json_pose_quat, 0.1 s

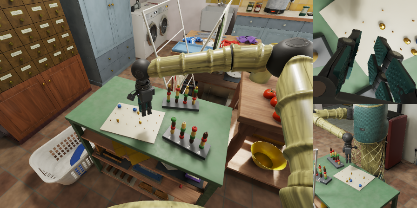R 675 57 139, -1 -1 -100, 90 43 -1, 23. Base. Head 0 43. Camera 133 0 680, 74 0 -68, 0 -100 0
{"arm": {"position": [0.675, 0.057, 0.139], "rotation": [0.001, -0.533, -0.846, 0.007], "gripper": 0.023}, "base": [0.000, 0.000, 0.000], "head": [0.001, 0.743]}

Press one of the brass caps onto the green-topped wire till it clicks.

{"arm": {"position": [0.690, 0.085, 0.098], "rotation": [0.000, -0.566, -0.825, 0.000]}}
